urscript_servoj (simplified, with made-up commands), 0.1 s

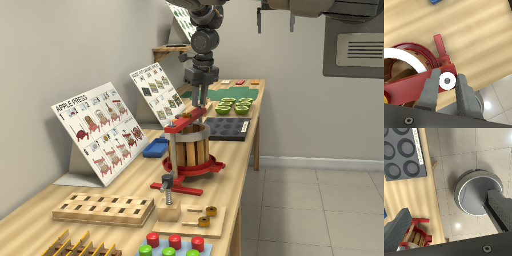R joints 144 49 -128 123 -77 31 -137, 420 -360 442, 0 0 -100, -92 -40 0, 110. L joints 98 3 -111 88 -64 -2 -27, 560 11 229, 20 -8 -98, -39 -92 0, 23. Torso joints 816. Base. Camera -46 1069 511, 49 -82 -29, -86 -50 -5
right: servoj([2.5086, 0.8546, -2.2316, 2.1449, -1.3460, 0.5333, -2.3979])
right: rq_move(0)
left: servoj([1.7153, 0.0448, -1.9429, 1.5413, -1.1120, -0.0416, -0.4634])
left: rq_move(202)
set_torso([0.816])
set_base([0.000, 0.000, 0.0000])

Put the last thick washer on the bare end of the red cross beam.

right: servoj([2.5084, 0.8552, -2.2321, 2.1442, -1.3463, 0.5331, -2.3993])
left: servoj([1.7012, 0.0422, -1.9495, 1.5339, -1.1038, -0.0527, -0.4688])
left: rq_move(255)
set_base([0.000, 0.000, 0.0003])
